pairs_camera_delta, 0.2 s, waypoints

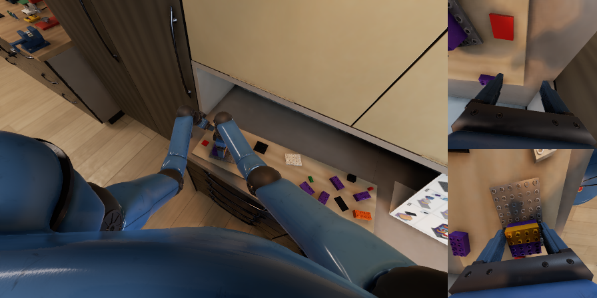R -3 -2 912, 0 51 86, -28 83 -49, 73. L -98 -133 976, 30 9 95, -81 -51 30, 77. Base. Camera 1595, 0 -51 -86

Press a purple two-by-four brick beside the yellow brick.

R: position x=+4 y=-5 z=-10 rotation rx=-0.8 ry=+0.3 rz=-0.1 grip=+3 | L: position x=+11 y=-2 z=+1 | base forward=+0 left=+1 turn_left=+0.0
